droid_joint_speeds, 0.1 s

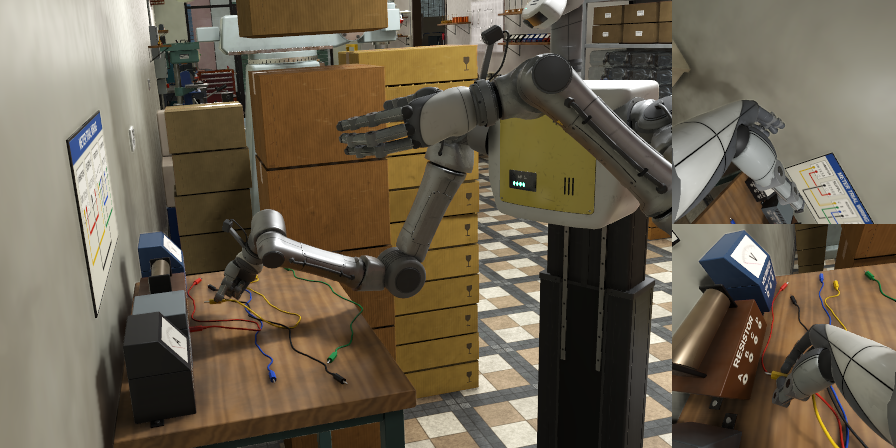R joints 15 13 26 96 -21 -90 119, 546 -621 55, 67 -15 -73, -56 -74 -36, 0, tips 18 40 122, 19 62 123, 7 49 67, -11 46 61. L joints 59 44 -17 108 -119 59 -66, 646 21 540, 19 -98 -8, -95 -20 24, 104, tips 9 10 133, 25 -112 135, 7 -113 135, -11 -113 131. Torso joints 796. Base. Camera 1360 723 656, -65 -72 -27, -73 68 -6

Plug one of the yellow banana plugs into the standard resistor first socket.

[0.11, 0.13, 0.07, -0.36, 0.36, 0.31, -0.18, 1.00, 0.000, 0.010, 0.000, 0.010, -0.010, 0.000, 0.000, 0.000, 0.000, 0.000, 0.000, 0.000, 0.00, 0.00, 0.00, 0.00, 0.00, 0.00, 0.00, 0.00, 0.000, 0.000, 0.000, 0.000, 0.000, 0.000, 0.000, 0.000, 0.000, 0.000, 0.000, 0.000, 0.000, 0.000, 0.000, 0.00]
